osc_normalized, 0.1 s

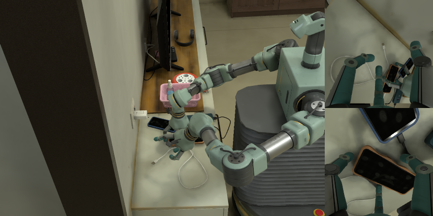R 537 -96 16, 0 0 -100, -100 -7 0, 113, tips 0 -69 147, 53 31 147, -54 31 147. L 567 112 140, 52 -22 -83, 75 -36 56, 68, tips 0 85 146, 18 -10 147, -18 -10 147. Base. Camera 507 1217 1280, 6 -77 -63, -100 -2 -7

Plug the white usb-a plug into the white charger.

[0.002, -0.004, 0.071, 0.000, 0.000, 0.000, -0.58, 0.000, 0.000, 0.000, 0.000, 0.000, 0.000, 0.000, 0.000, 0.000, 0.000, 0.000, 0.000, 0.000, 0.000, 0.000, 0.04, 0.000, 0.000, 0.000, 0.000, 0.000, 0.000, 0.000, 0.000, 0.000, 0.000, 0.000, 0.000]
